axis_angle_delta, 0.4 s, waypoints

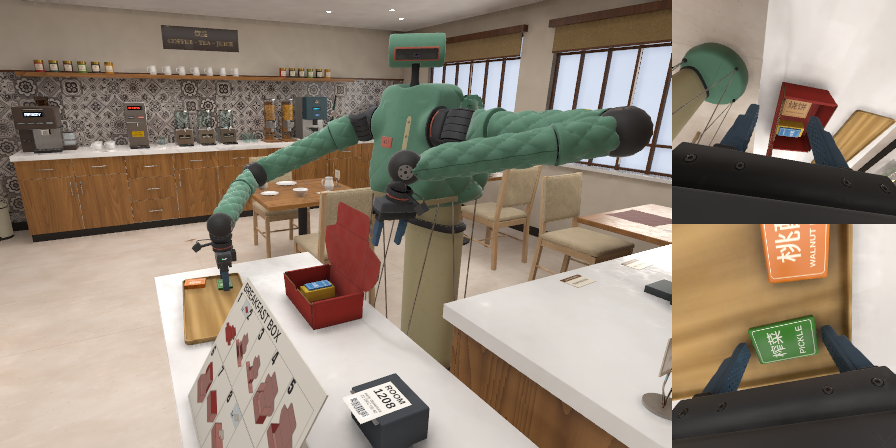R 806 -190 869, 1 0 -100, -34 -94 -1, 89. L 582 367 1125, 3 -22 -97, 96 -26 9, 60. Base. Camera 1375 1091 1499, -62 -73 -29, -76 65 0

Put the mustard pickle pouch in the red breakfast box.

right position: 0.0 0.0 0.0; rotation: -0.57 0.60 0.57 0.9; gripper: 8.4
left position: 0.1 0.0 -0.1; rotation: -0.21 0.02 -0.98 0.8
base: 0.0 0.0 0.0
